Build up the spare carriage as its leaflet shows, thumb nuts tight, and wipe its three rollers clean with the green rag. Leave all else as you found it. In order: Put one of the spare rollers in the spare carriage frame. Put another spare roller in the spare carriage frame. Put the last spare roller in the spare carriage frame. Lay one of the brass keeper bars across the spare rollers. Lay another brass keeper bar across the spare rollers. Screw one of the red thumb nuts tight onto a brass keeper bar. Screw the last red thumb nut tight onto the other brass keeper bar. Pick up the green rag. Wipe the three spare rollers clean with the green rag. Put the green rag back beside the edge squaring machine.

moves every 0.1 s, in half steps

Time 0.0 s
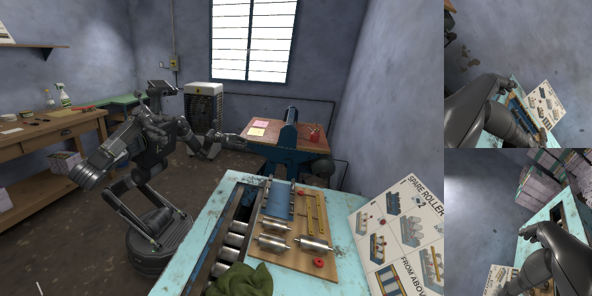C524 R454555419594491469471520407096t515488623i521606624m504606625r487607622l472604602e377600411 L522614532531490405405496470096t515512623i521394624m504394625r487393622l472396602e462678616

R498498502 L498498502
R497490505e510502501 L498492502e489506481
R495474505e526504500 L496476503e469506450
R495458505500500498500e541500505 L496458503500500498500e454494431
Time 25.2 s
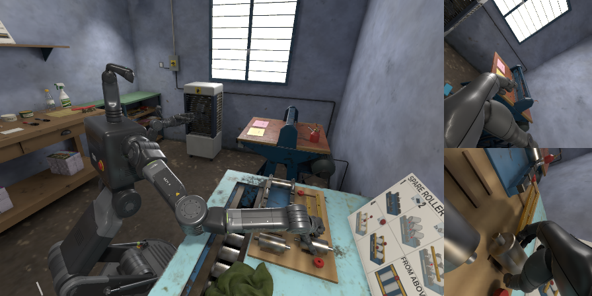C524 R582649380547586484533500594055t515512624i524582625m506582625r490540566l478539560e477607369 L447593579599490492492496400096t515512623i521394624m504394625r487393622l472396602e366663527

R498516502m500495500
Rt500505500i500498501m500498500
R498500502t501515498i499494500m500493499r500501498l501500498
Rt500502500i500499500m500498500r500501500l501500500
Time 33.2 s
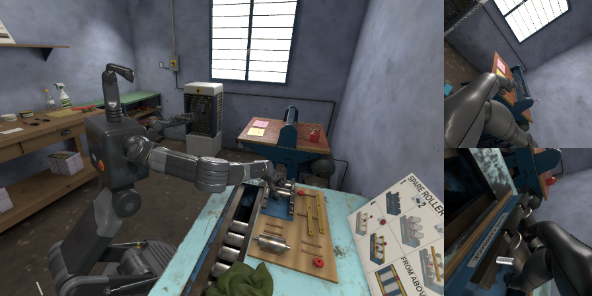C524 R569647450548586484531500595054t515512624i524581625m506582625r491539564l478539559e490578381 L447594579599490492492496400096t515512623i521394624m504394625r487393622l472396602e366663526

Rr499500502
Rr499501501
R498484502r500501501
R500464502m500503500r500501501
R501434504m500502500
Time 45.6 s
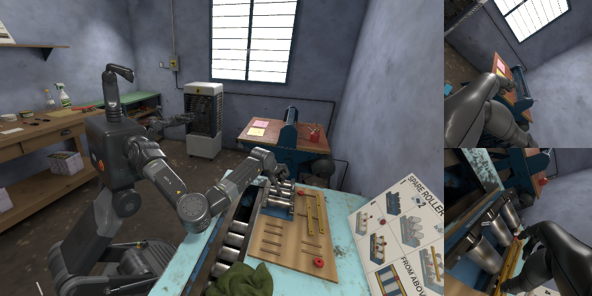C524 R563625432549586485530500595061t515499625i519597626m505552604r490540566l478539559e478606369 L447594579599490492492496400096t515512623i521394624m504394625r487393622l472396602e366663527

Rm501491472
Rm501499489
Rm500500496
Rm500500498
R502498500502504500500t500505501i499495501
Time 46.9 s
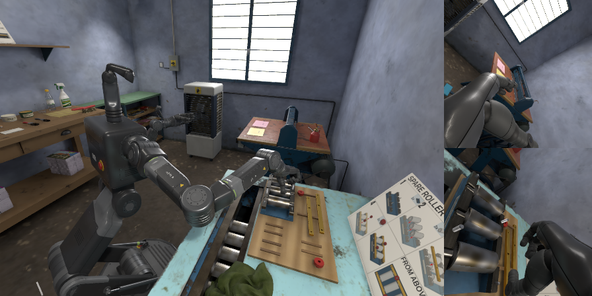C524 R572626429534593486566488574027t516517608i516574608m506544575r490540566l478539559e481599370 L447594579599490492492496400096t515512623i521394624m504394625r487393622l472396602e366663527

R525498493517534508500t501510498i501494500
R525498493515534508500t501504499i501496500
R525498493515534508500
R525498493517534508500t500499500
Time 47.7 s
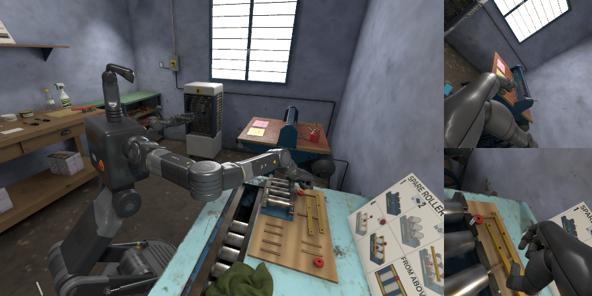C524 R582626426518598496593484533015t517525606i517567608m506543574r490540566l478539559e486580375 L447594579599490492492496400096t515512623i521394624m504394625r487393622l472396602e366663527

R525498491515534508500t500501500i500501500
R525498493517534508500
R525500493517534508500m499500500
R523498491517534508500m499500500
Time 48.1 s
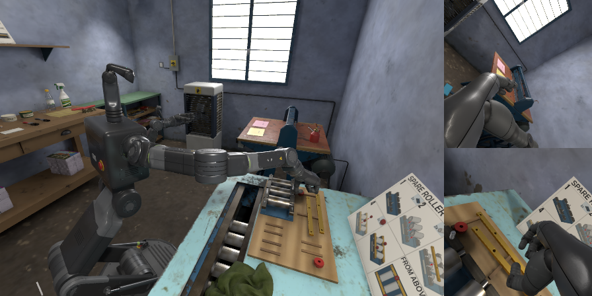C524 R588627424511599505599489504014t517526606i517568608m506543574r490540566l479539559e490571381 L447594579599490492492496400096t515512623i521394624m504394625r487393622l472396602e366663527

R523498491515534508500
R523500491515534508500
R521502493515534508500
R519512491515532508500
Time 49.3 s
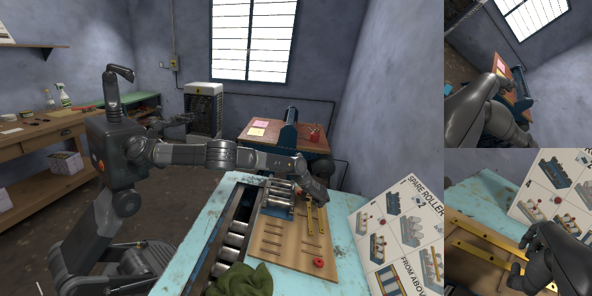C524 R595637422507598520595500467014t517526606i517568608m506543574r490540566l479539559e497569394 L447594579599490492492496400096t515512623i521394624m504394625r487393622l472396602e366663527

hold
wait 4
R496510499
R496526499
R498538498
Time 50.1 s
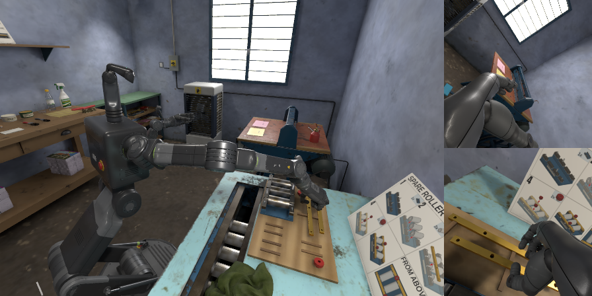C524 R595641421507598519595500467014t517526606i517568608m506543574r490540566l479539559e497570394 L447594579599490492492496400096t515512623i521394624m504394625r487393622l472396602e366663527

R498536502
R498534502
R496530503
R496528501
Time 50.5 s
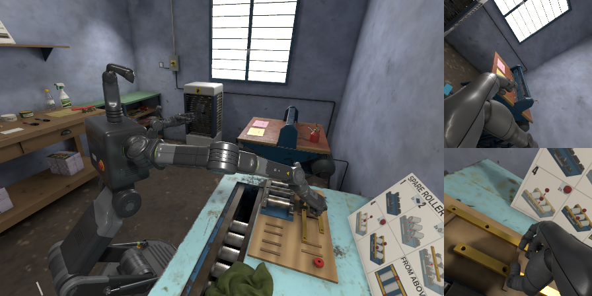C524 R595649422507598519595500467014t517526606i517568608m506543574r490540566l479539559e498573396 L447594579599490492492496400096t515512623i521394624m504394625r487393622l472396602e366663527

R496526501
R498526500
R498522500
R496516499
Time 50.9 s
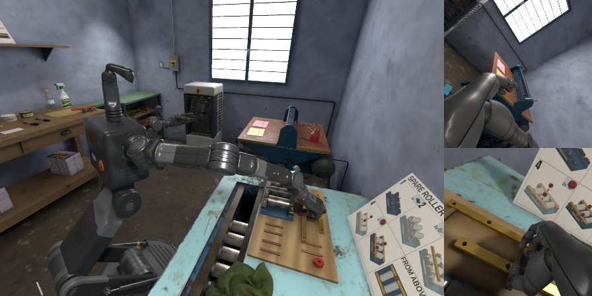C524 R595652422507598520595499467013t517528604i517568608m506543574r490540566l479539559e499575398 L447593579599490492492496400096t515512623i521394624m504394625r487393622l472396602e366663527

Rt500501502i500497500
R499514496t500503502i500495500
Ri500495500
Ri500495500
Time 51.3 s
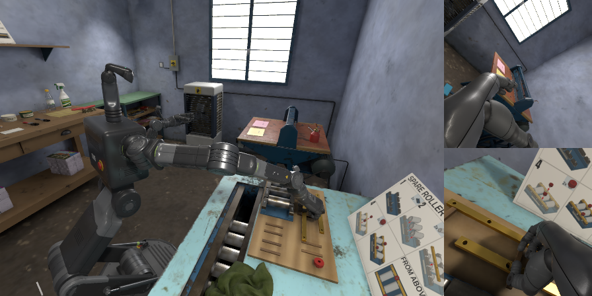C524 R595652422507598520595500467009t518529604i518564608m506543574r490540566l479539559e499575398 L447594579599490492492496400096t515512623i521394624m504394625r487393622l472396602e367663526

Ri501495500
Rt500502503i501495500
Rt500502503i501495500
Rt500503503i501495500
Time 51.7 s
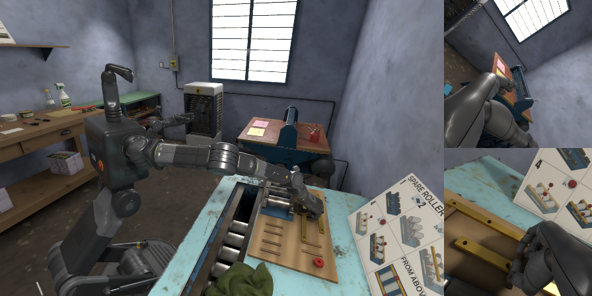C524 R595652422507598520595500467004t518532604i519558608m506543574r490540566l479539559e499575398 L447593579599490492492496400096t515512623i521394624m504394625r487393622l472396602e367663526

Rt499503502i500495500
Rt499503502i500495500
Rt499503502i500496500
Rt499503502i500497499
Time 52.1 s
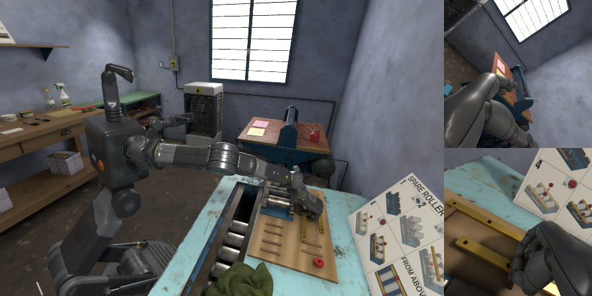C524 R595652422507598520595500467000t518535604i519552609m506543574r490540566l479539559e499575398 L447593579599490492492496400096t515512623i521394624m504394625r487393622l472396602e367663527

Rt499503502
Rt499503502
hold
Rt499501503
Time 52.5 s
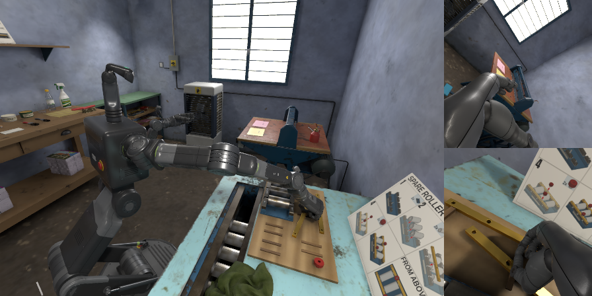C524 R595653422507598520595499467000t518541604i519552608m506543574r490540566l479539559e499575398 L447593579599490492492496400096t515512623i521394624m504394625r487393622l472396602e367663527

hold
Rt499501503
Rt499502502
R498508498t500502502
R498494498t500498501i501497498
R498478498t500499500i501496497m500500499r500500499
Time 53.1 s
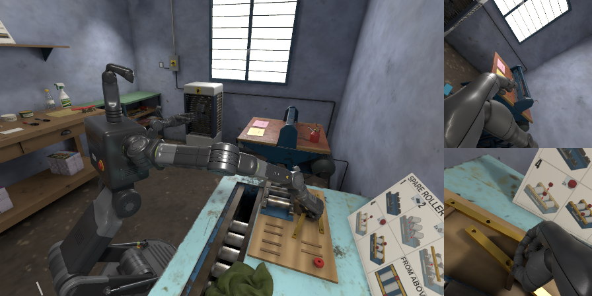C524 R595652421507598520595500467000t518541606i519553608m506543574r490540566l479539559e499575398 L448594579599490492492496400096t515512623i521394624m504394625r487393622l472396602e367663527

R498460500t500496500i500500498
R496446503t500491502i499509500r499500500
R494446503t500487502i498515500m500500501r500500501
R496454503t499489501
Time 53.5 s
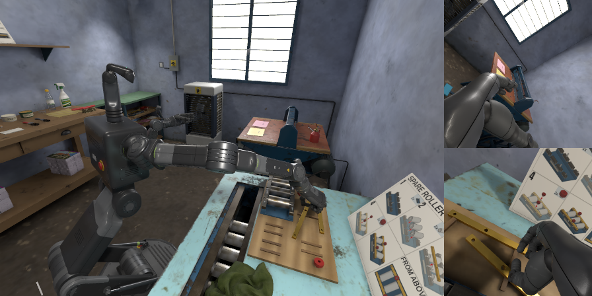C524 R595643421507598519595500467008t518530607i518563608m506543574r490540566l479539559e498571395 L447593579599490492492496400096t515512623i521394624m504394625r487393622l472396602e366663527

R498474500
hold
hold
R498496500
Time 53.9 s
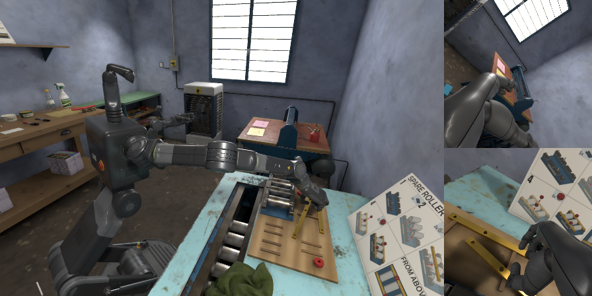C524 R595641421507598519595500467014t517527607i517567608m506543574r490540566l479539559e497571394 L448594579599490492492496400096t515512623i521394624m504394625r487393622l472396602e366663527

R496492501
R496478501
R496462501
R498442500
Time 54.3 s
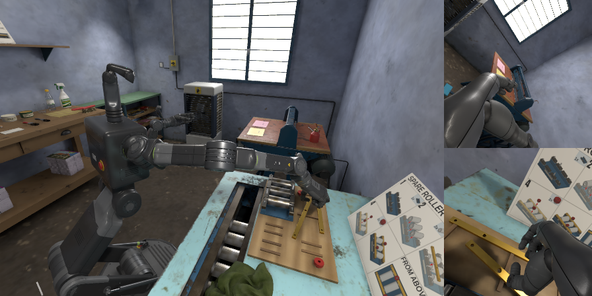C524 R595636421507598519595500467014t517527607i517567608m506543574r490540566l479539559e496569393 L447594579599490492492496400096t515512623i521394624m504394625r487393622l472396602e366663527

R498434500
R496440501
R496456501
R496476501
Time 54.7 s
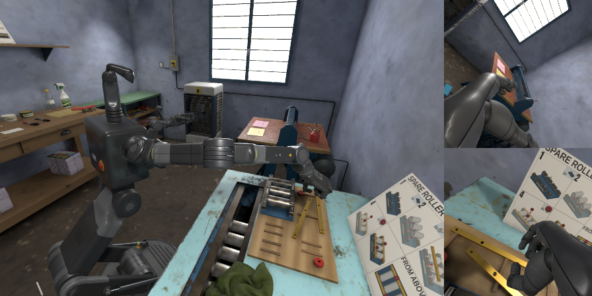C524 R595626421507598519594500467014t517527607i517567608m506543574r490540566l479539559e495566392 L447594579599490492492496400096t515512623i521394624m504394625r487393622l472396602e366663527

R498490502
hold
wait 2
Rt501497504i499504506m500500504
Rt501487514i498516515m499504522
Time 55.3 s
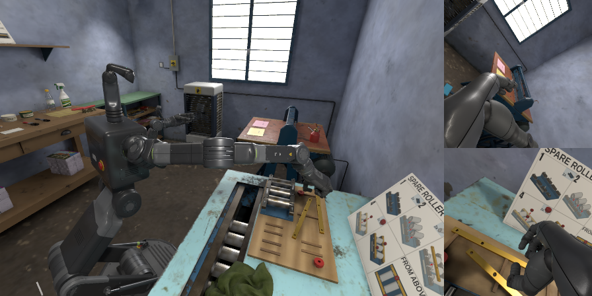C524 R595625421507598519595500467015t517526608i517568609m506543575r490540566l479539559e495566392 L447594579599490492492496400096t515512623i521394624m504394625r487393622l472396602e366663527

Rt501475517i503528517m498527543
R498496500t499468511i506530509m499552544
Rt499475503i506520501m500552526
Rt498486499i505509498m502537507
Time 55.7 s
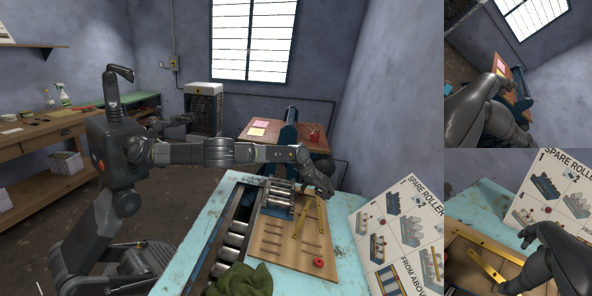C524 R595625421507598519595500467088t517493624i521603625m505589626r490540566l479539559e495566392 L447594579599490492492496400096t515512623i521394624m504394625r487393622l472396602e366663527

Rm502517500
hold
Rt499499500
R494496501498502500500t499505501i500497500m500494500
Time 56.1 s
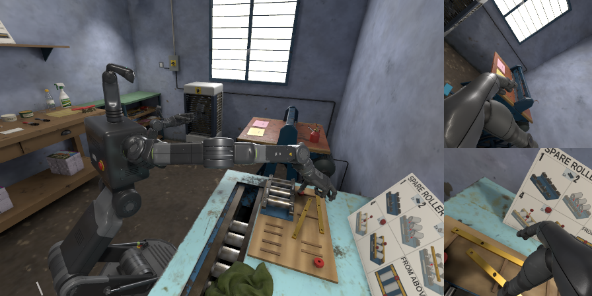C524 R595625421507598519595500467096t516488623i524602626m506606626r490540566l479539559e495566392 L447594579599490492492496400096t515512623i521394624m504394625r487393622l472396602e366663527

R488496498494508503500t499511502i500491500m500489500
R481494496491514505500t500514501m500489499
R477492495487518506500t500511500i500495498m500489499
R475494493483522506500i500494499m500488500
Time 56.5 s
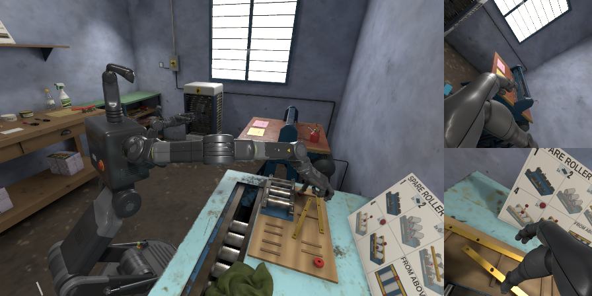C524 R593624420506599515592500461079t515499625i523592626m506594625r490540566l479539559e495563393 L447594579599490492492496400096t515512623i521394624m504394625r487393622l472396602e366663527

R475498493481526509500i500489499m500488500
R477508493485522508500t500502498i500488500m500488500
R479526493489516508500t500508500i500488500m500488500
R483540492493510505500t500512500i500488500m500488500
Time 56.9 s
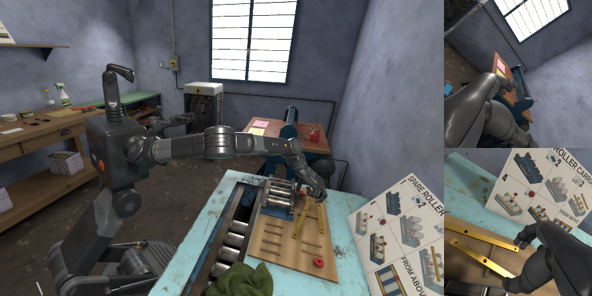C524 R588627418501600502584500446056t515507624i523578625m506577625r490540566l479539559e496560398 L447594579599490492492496400096t515512623i521394624m504394625r487393622l472396602e366663527

R490538497t500512500i500488500m500490500
R494526501t500511500i500495500m500495500
R496512501t500511500i500496500m500497500
Rt500500499i500499500m500499500
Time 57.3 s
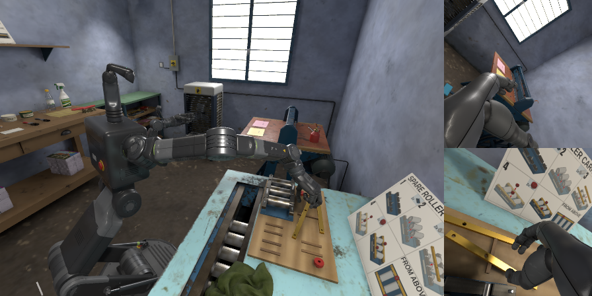C524 R587633418500600500583500444034t515519624i523569625m506568625r490540566l479539559e496562399 L448594579599490492492496400096t515512623i521394624m504394625r487393622l472396602e366663527

Rt500504499i500495499m500496499r500500499l500500499
Rt500503500i500499500m500499500r499500500l500499500
Rr499500500
Rt500503501r500500501l500500501
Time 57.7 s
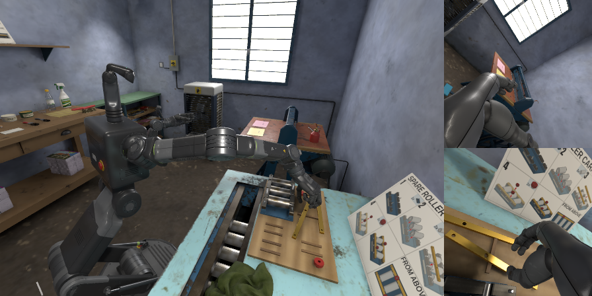C524 R587633417500600500583500444026t515525624i523566625m506566625r490540566l479539559e497562399 L447594579599490492492496400096t515512623i521394624m504394625r487393622l472396602e366663527

Rt500504500i500498500m500499500r501500500l500501500
Rt501509498i500495499m500496499r500500497l501501498
Rt499500500i500501500m500501500r500500499l501500500
Rt500498500r500500501
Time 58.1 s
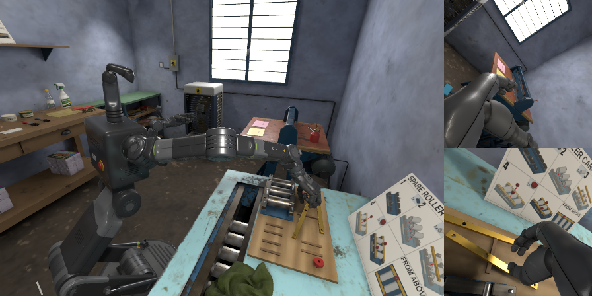C524 R587633417500600500583500444018t516531623i523563625m506564624r490540565l479540558e497562399 L447594579599490492492496400096t515512623i521394624m504394625r487393622l472396602e366663527

hold
hold
R498506500
R498520500
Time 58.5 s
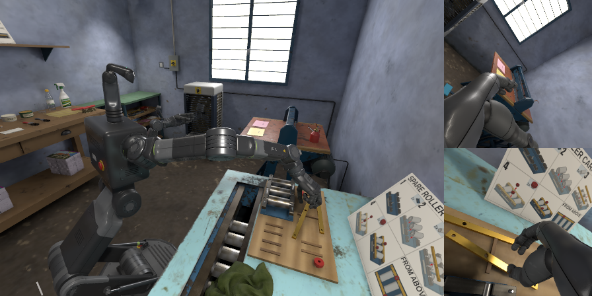C524 R587634418500600500583500444024t515527624i523567625m506567625r490540566l479539560e497562399 L447594579599490492492496400096t515512623i521394624m504394625r487393622l472396602e366663527

R498532500
R498536500
R498536500
R498534500
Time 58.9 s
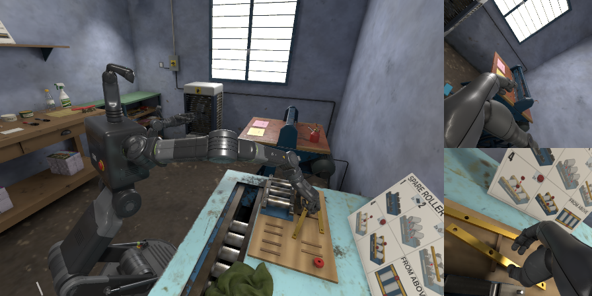C524 R587642417500600500583500444024t515527624i523567625m506567625r490540566l479539560e498565400 L448594579599490492492496400096t515512623i521394624m504394625r487393622l472396602e366663527

R498528502
R498526500
R498524500
R496524501
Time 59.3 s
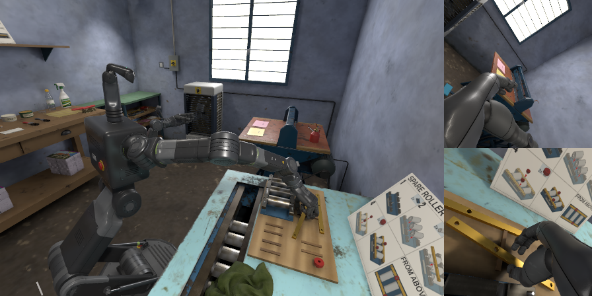C524 R587648417500600500583500444024t515527624i523567625m506567625r490540566l479539560e499567402 L447594579599490492492496400096t515512623i521394624m504394625r487393622l472396602e366663527

R496516501
R498506500
R498498500
hold
Rt500502500i500497500m500497500
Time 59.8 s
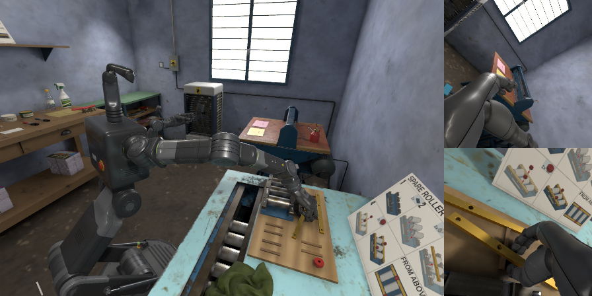C524 R587651418500600500583500444024t515527624i523567625m506567625r490540566l479539560e500568402 L447594579599490492492496400096t515512623i521394624m504394625r487393622l472396602e366663527

Rt500504500i500496500m500496500
Ri500496500m500496500
Rt500503500i500496500m500496500
Rt500503500i500496500m500496500
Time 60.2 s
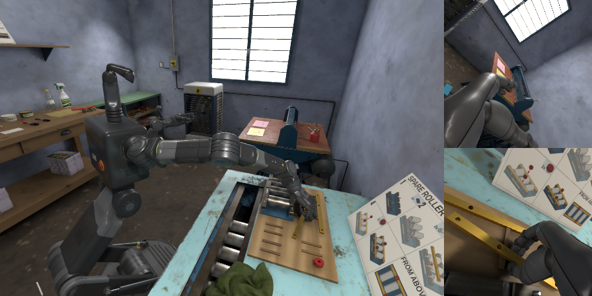C524 R587651418500600500583500444017t515531624i523563625m506563625r490540566l479539560e500568402 L447594579599490492492496400096t515512623i521394624m504394625r487393622l472396602e366663527

Ri500495500m500495500
Rt500499500i500499500m500499500
Rt500509497i499496498m500496498r500500498l500500499
Rt501519494i498492497m499492496r500500497l500500497
Rt502524491i498489496m499489495r500500497
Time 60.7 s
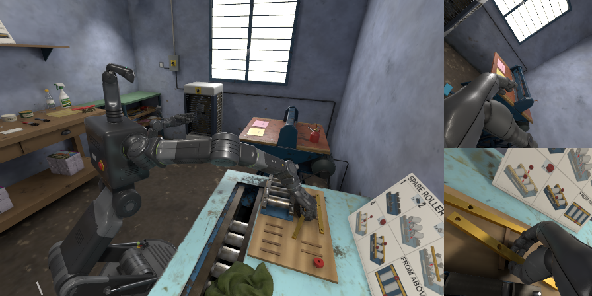C524 R587651418500600500583500444011t515534624i523560625m506560625r490540564l479539558e500568402 L448594579599490492492496400096t515512623i521394624m504394625r487393622l472396602e366663527

Rm499489495r500500497l501500497
Rt503523491i499487495m500488494r500500497
Rr500500497l501501498
Rr500500497l500500498
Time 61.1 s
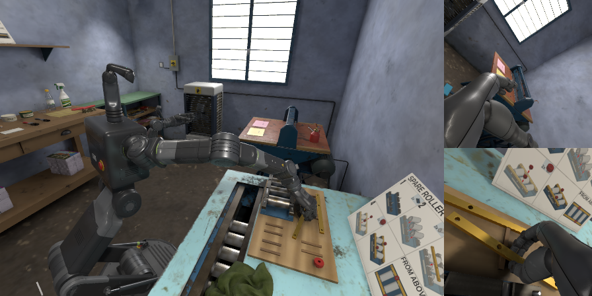C524 R587651417500600500583500444010t516534624i525559625m507559625r490540561l479540555e500568402 L447594579599490492492496400096t515512623i521394624m504394625r487393622l472396602e366663527

Ri497488496r500500497l500500498
hold
Rr500501498l500501498
R498484500
R498462500
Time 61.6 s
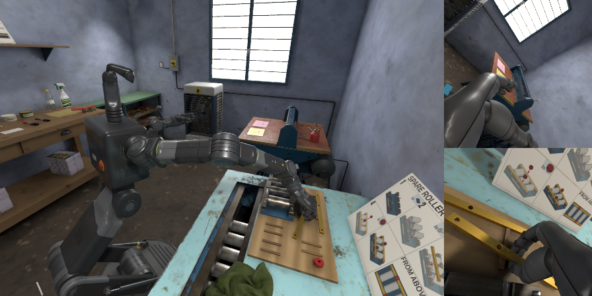C524 R587650417500600500583500444010t516534624i523559625m507559625r491540558l479540552e500568402 L448594579599490492492496400096t515512623i521394624m504394625r487393622l472396602e366663527

R498434502r499501499l500501499
R496410503
R495396507
R494394515r500502499
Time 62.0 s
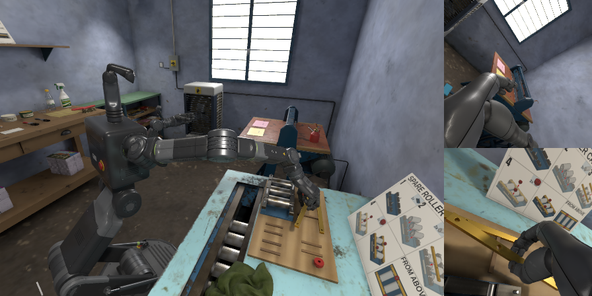C524 R587634418501600500583500444010t516534624i523559625m507559625r490541557l478541551e497562399 L448594579599490492492496400096t515512623i521394624m504394625r487393622l472396602e366663527

R491422540500492500500
R488462572500480500500
R485492595500474500500
R483502601500472500500
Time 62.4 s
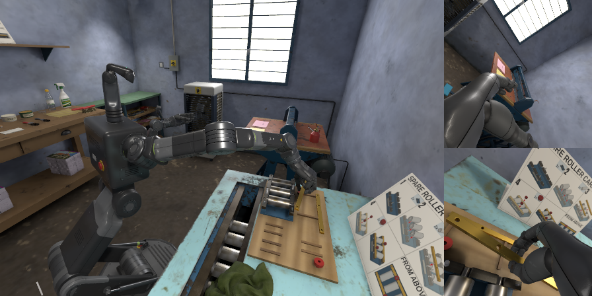C524 R585625428500600501588500452010t516534624i523559625m507559625r490543556l478541551e496557402 L447594579599490492492496400096t515512623i521394624m504394625r487393622l472396602e366663527

R485512583502478500500
R488518562502484500500
R492524533502492500500
R496528515
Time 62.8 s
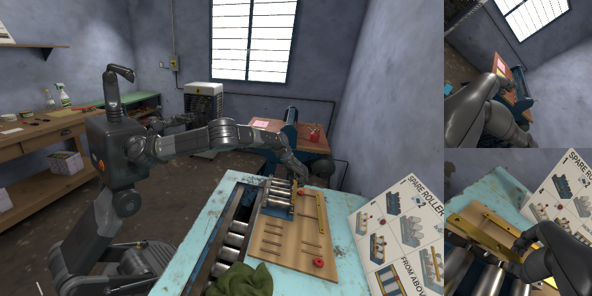C524 R583629445500600501594500465010t516534624i523559625m507559625r490543556l478541551e498558408 L448594579599490492492496400096t515512623i521394624m504394625r487393622l472396602e366663527

R497522505500498498500
hold
hold
hold
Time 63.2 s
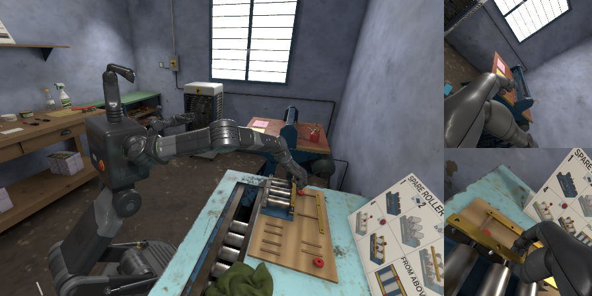C524 R583633445501600501594500466010t516534624i523559625m507559625r490543556l478541551e499559408 L448594579599490492492496400096t515512623i521394624m504394625r487393622l472396602e366663527

hold
hold
R496500499504500499500
R496504499506498499500
